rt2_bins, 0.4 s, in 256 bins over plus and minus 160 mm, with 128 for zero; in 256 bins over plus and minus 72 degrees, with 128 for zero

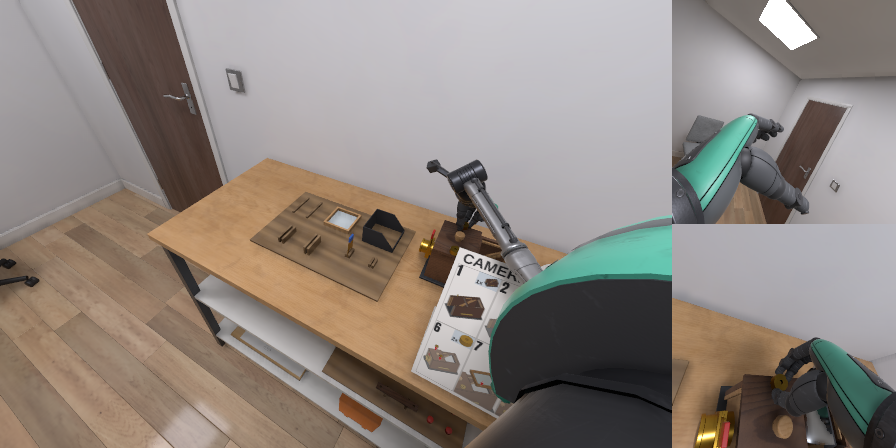R 413 -649 145, -1 0 -100, 8 -100 0, 17, tips 15 31 124, 23 64 125, 6 61 125, -10 40 62, -21 39 56. L 381 459 682, 69 -71 -15, -69 -58 -44, 96, tips 15 12 123, 21 -106 124, 4 -106 125, -13 -107 122, -28 -104 102. Base. Head -30 41. Camera 76 -42 667, 65 -37 -66, -50 -87 0

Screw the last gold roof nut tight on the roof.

0 128 128 128 127 128 109 251 128 128 128 128 127 128 128 128 128 128 128 127 128 128 127 128 128 128 128 128 128 0 128 128 128 128 128 128 128 128 128 128 128 128 128 128 128 128 128 128 128 128
